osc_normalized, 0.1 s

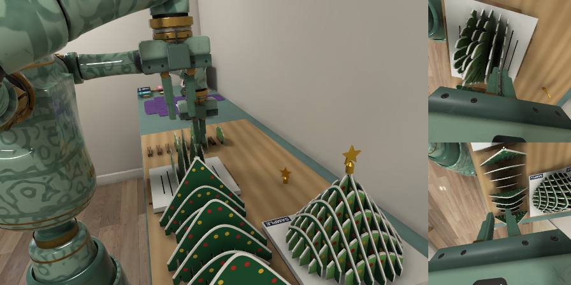R 404 -361 338, -1 1 -100, 100 3 -1, 24. L 486 -48 156, -2 0 -100, 100 0 -2, 6. Base. Camera 347 -852 472, 20 90 -38, 97 -25 -8

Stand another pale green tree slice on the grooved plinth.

[0.000, 0.000, 0.000, 0.000, 0.000, 0.000, 0.57, 0.005, 0.082, 0.044, 0.000, 0.000, 0.000, 0.85, 0.000, 0.000, 0.000]
